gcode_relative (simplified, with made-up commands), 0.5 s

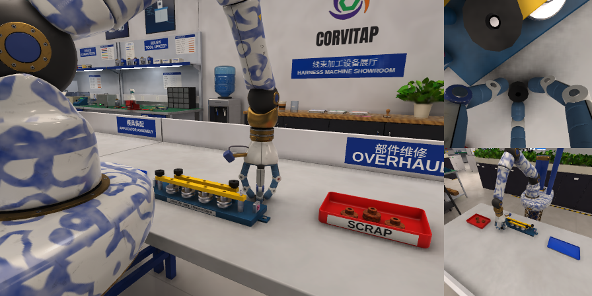R 510 -113 837, 0 0 -100, 92 40 1, 29, tips 0 -22 146, 20 12 146, -19 11 147. Base. Camera -94 -361 1111, 84 50 -22, 52 -86 0

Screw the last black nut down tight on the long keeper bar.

G91 G1 X0.3 Y0.0 Z1.0 A0.0 B0.0 C-0.6 S6.6
M100 (thumb) 0.0 6.8 0.5
M100 (index) -6.3 -3.8 -0.5
M100 (middle) 5.4 -3.8 -1.2
